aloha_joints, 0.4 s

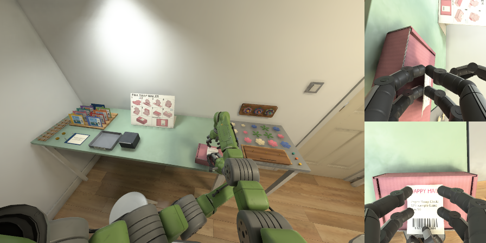R joints -2 33 40 23 142 112 -113, 669 -185 125, 7 -1 -100, -21 -98 0, 36, tips 19 -26 147, 18 26 147, -18 26 147, -18 -26 147. L joints -56 44 -7 42 86 93 57, 587 -156 102, 82 39 -43, 47 -1 88, 0, tips 18 6 146, 18 -7 146, -18 -8 147, -18 5 147. Torso joints 753. Base. Camera 119 4 808, 75 5 -66, 6 -100 0
[-0.983, 0.764, -0.116, 0.733, 1.503, 1.624, 0.990, 0.00, 0.018, 0.006, 0.146, 0.018, -0.007, 0.146, -0.018, -0.008, 0.147, -0.018, 0.005, 0.147, -0.029, 0.569, 0.701, 0.407, 2.487, 1.961, -1.971, 0.29, 0.019, -0.026, 0.147, 0.018, 0.026, 0.147, -0.018, 0.026, 0.147, -0.018, -0.026, 0.147, 0.753, 0.000, 0.000, 0.000]

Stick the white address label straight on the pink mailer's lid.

[-0.979, 0.767, -0.114, 0.730, 1.524, 1.620, 0.975, 0.00, 0.018, 0.004, 0.145, 0.018, -0.003, 0.145, -0.018, -0.002, 0.144, -0.018, 0.000, 0.144, -0.028, 0.569, 0.701, 0.407, 2.487, 1.961, -1.972, 0.28, 0.019, -0.026, 0.147, 0.018, 0.026, 0.147, -0.018, 0.026, 0.147, -0.018, -0.026, 0.147, 0.753, 0.000, 0.000, 0.000]
